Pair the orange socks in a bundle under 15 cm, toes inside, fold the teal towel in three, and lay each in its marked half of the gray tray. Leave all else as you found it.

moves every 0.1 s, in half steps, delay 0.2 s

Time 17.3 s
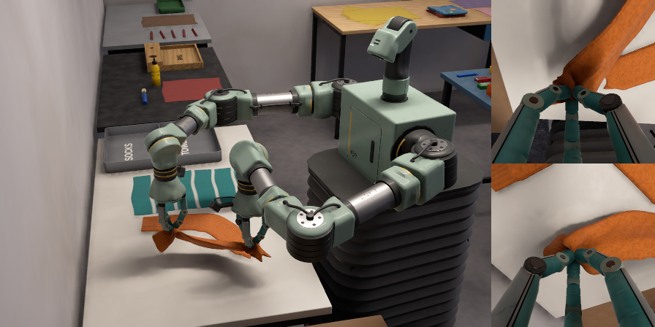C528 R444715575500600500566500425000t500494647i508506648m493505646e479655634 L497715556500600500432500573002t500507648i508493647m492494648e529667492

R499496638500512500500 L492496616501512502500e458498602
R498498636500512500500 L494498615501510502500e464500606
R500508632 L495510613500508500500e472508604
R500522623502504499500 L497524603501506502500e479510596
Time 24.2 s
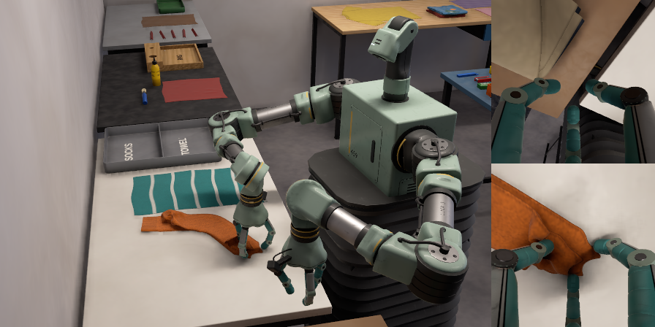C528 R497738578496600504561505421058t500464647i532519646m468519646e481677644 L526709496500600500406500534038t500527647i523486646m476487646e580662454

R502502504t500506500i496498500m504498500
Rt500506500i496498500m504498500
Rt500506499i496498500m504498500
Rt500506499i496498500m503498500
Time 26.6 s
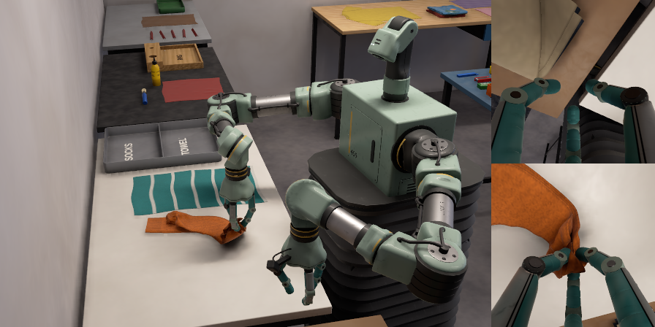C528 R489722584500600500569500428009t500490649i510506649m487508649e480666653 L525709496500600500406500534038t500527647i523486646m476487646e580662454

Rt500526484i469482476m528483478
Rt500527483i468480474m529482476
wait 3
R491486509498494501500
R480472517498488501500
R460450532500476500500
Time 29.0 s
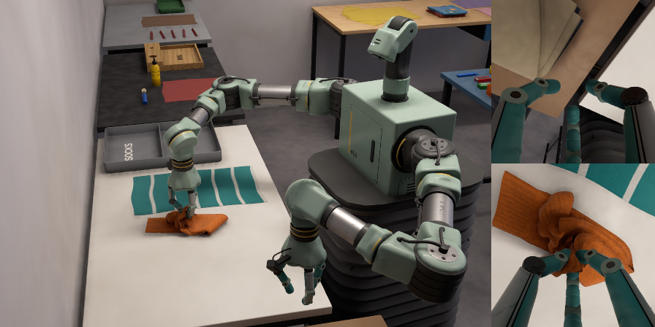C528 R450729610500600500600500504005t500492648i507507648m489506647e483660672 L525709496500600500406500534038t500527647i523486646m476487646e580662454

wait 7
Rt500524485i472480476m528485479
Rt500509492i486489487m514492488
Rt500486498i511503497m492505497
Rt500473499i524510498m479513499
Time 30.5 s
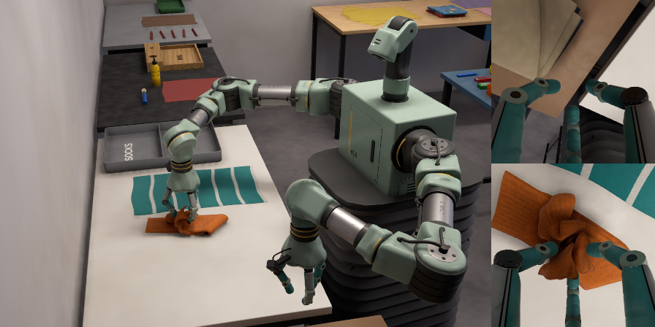C528 R450730610500600500600500505051t500466647i528516646m471517646e483660672 L525709496500600500406500534038t500527647i523486646m476487646e580662454

R501494502
R501484502
R501470502
R501452502500496500500
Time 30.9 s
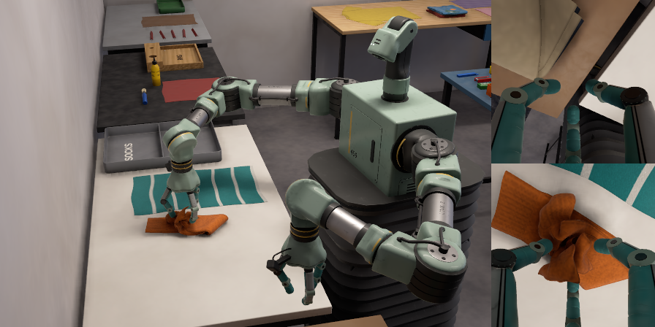C528 R450730610500600500600500505061t500462646i533519646m467519647e483660672 L525709496500600500406500534038t500527647i523486646m476487646e580662454

R499442503500490500500
R494450505500476500500
R486468507500462500500
R480486510500450500500
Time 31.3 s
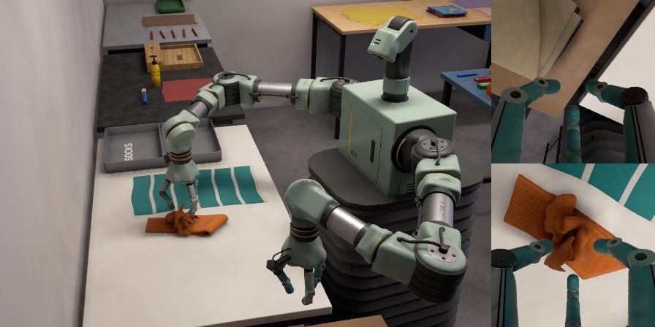C528 R449722610500600500600500509061t500462646i533519646m467519647e483656672 L525709496500600500406500534038t500527647i523486646m476487646e580662454

R479496511500444500500
R479498511500442500500
R479498511498442501500
R480498513500440500500
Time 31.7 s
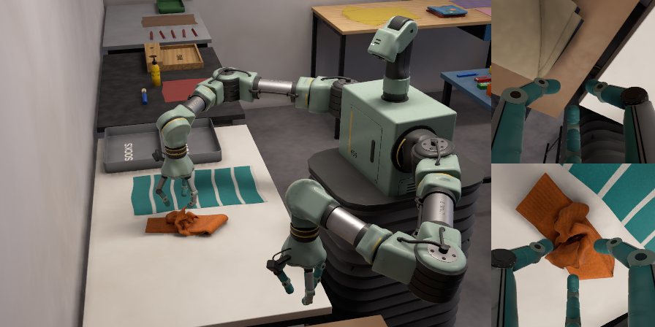C528 R446720612500600500592500539061t500462646i533519646m467519647e483653672 L525709496500600500406500534038t500527647i523486646m476487646e580662454

R478500514500440500500
R477500512500440500500
R477504512498444501500
R477514512498454501500
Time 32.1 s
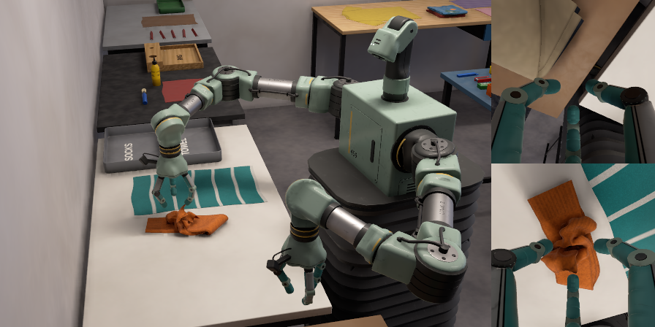C528 R442720614500600500572500570061t500462646i533519646m467519647e483651671 L525709496500600500406500534038t500527647i523486646m476487646e580662454

R477526512501466502500
R480532513
R484528508500492500500
R494516505
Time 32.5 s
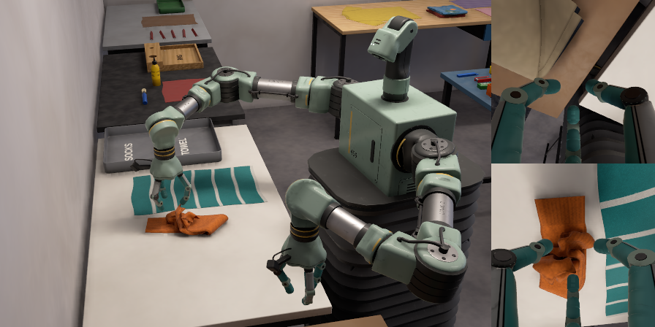C528 R437723616500600500551500586061t500462646i533519646m467519647e482652670 L525709496500600500406500534038t500527647i523486646m476487646e580662454

hold
hold
R501500502501488502500t500501500i499499500m502499499
R501504502500476500500t500505500i496498500m505497499
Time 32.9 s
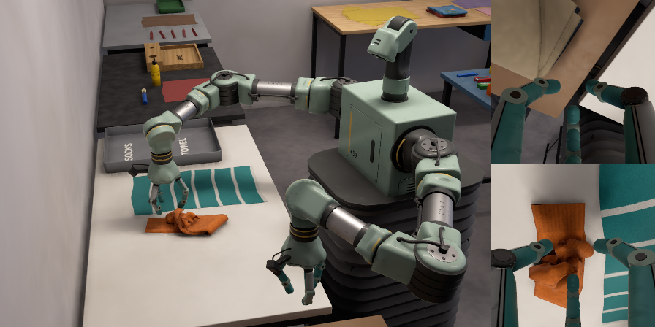C528 R435726617500600500549500587061t500462646i533519646m467519647e482654668 L525709496500600500406500534038t500527647i523486646m476487646e580662454

R501510502500460500500
R504514503500454500500t500505500i496498500m504498500
R504524503500462500500t500504500i496498500m504498500
R504534503500476500500t500504500i496498500m504498500
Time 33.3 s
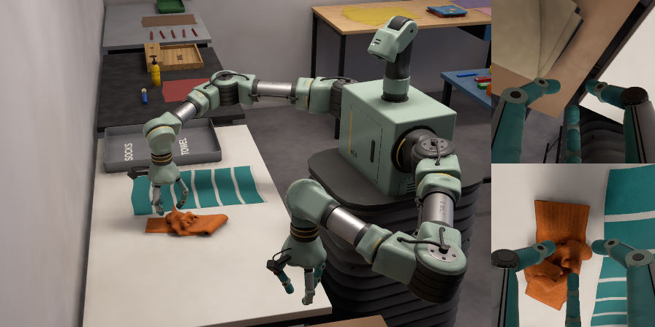C528 R435728617500600500534500594052t500466646i530518646m471517646e482654668 L525709496500600500406500534038t500527647i523486646m476487646e580662454

R501538502t500504500i496498500m504498500
R503534501t500504500i496498500m504498500
R503520501t500504500i496498500m504498500
Rt500504500i496498500
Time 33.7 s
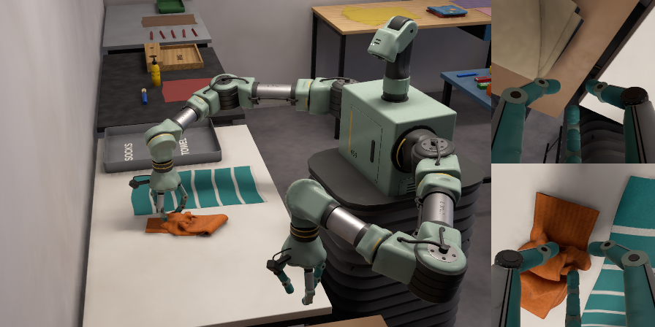C528 R435734617500600500520500598043t500471646i526515646m475515646e482657668 L525709496500600500406500534038t500527647i523486646m476487646e580662454

Rt500504500i496498500m503498500
Rt500504500i496497500m503498500
Rt500504500i496497500m503498500
Rt500504500i496497500m503498500
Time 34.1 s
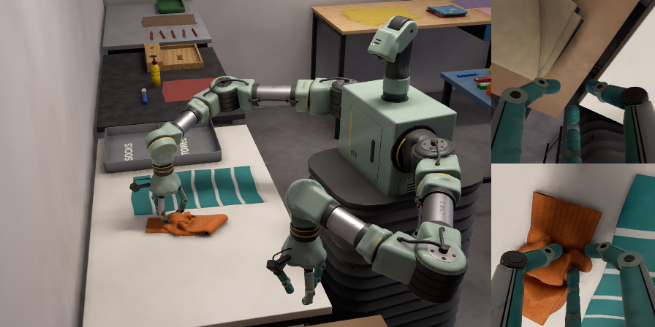C528 R435736617500600500520500598034t500476646i522513646m478513646e482659667 L525709496500600500406500534038t500527647i523486646m476487646e580662454

Rt500504500i496498500m504498500
Rt500504500i496498500
Rt500504500i496498500m504498500
Rt500504500i496498500m504498500
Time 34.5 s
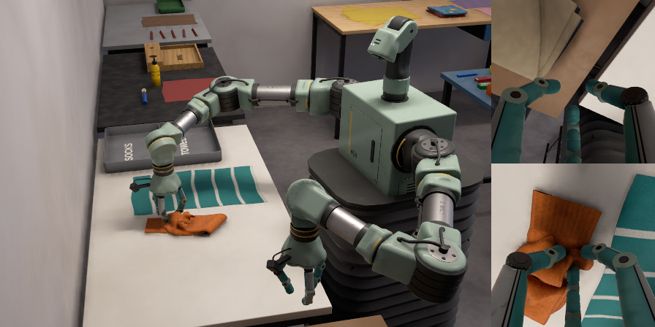C528 R435736617500600500520500598024t500481646i517510646m482511646e482659667 L525709496500600500406500534038t500527647i523486646m476487646e580662454

Rt500504500i496498500m504498500
R500496500t500504500i496497500m504497500
R496490497498504501500t500505500i496497500m504497500
R490482494498508501500t500505500i496497500m504497500
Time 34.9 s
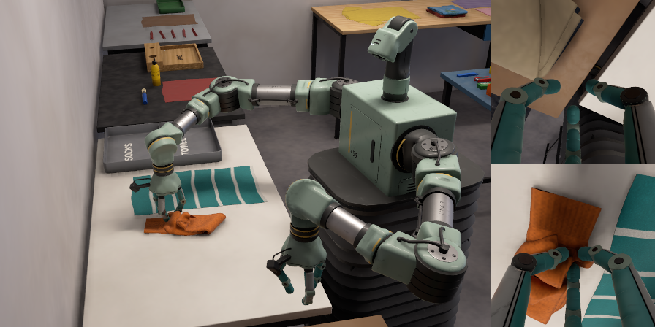C528 R435736617500600500520500598015t500485646i513508647m485509647e482659667 L525709496500600500406500534038t500527647i523486646m476487646e580662454

R478478487500516500500t500505500i495497500m505497500
R469478482500524500500t500505500i495497500m505497500
R462488479500528500500t500505500i495497500m505497500
R463500481500528500500t500506499i494496499m506497499
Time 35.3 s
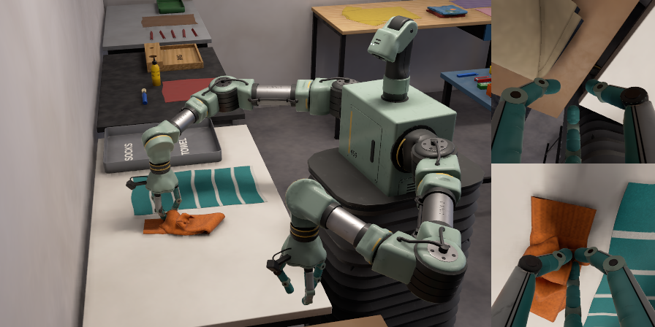C528 R432733615500600500526500597006t500490647i509505647m489506647e481658665 L525709496500600500406500534038t500527647i523486646m476487646e580662454

R472512485501522502500t500508499i493495499m507496499
R480514492501514502500t500503498i497497498m507496498
R492510497t500505498i495496497m505497498
Rt500515492i483490489m516491490
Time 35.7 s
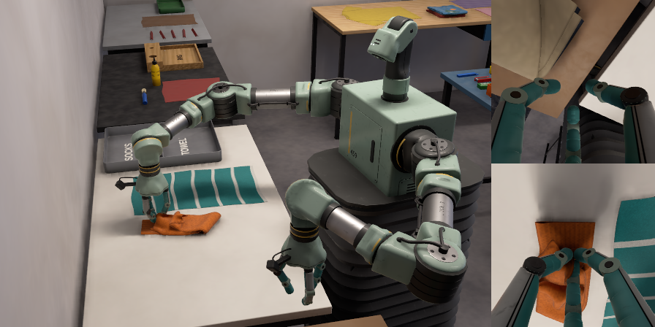C528 R426734612500600500541500591004t500491649i508505650m491505649e480659657 L525709496500600500406500534038t500527647i523486646m476487646e580662454

Rt500523487i473484481m525485481
Rt500529482i467480472m532481473
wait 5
R507488501
R513478503499500503500
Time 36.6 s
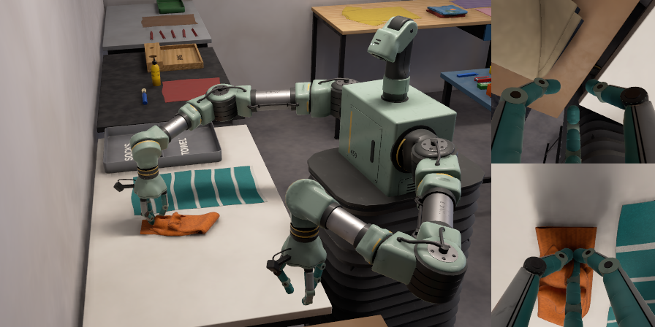C528 R425735611500600500543500591002t500491649i507505649m492505649e479660655 L525709496500600500406500534038t500527647i523486646m476487646e580662454

R524462503498500505500
R538452503500500509500
R553446502500500513500
R564450503499500516500
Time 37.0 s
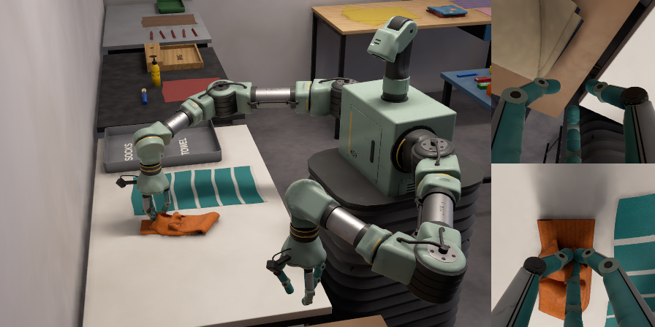C528 R428731612498600500543501591002t500491649i507505649m492505649e480658658 L525709496500600500406500534038t500527647i523486646m476487646e580662454

R573464503498500519500
R577480501498500519500
R577500501500500518500
R571512502501500515500
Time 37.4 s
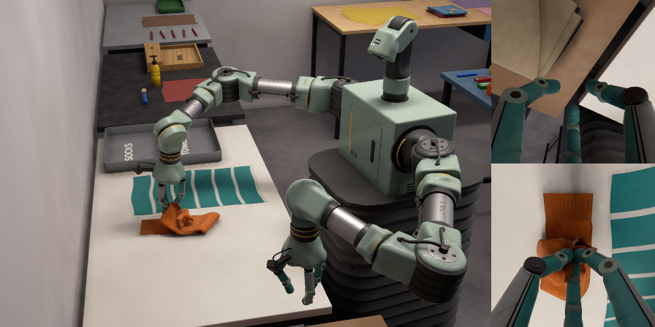C528 R439723612487599500542506590002t500491649i507505649m492505649e483652670 L525709496500600500406500534038t500527647i523486646m476487646e580662454

R562522502500500513500
R550526501498500510500
R537524501499500507500
R526518502
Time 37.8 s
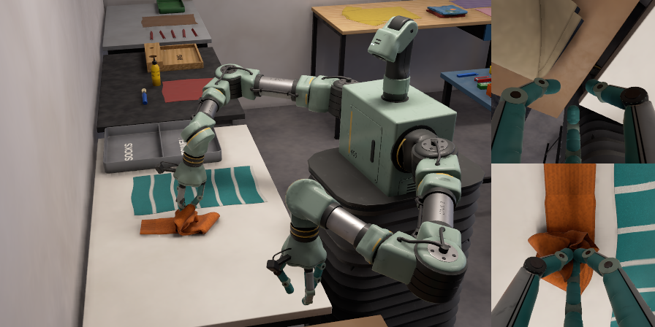C528 R450726612477597500541510590002t500491649i507505649m492505649e485652677 L525709496500600500406500534038t500527647i523486646m476487646e580662454

R514508502499500503500
hold
hold
R503498501
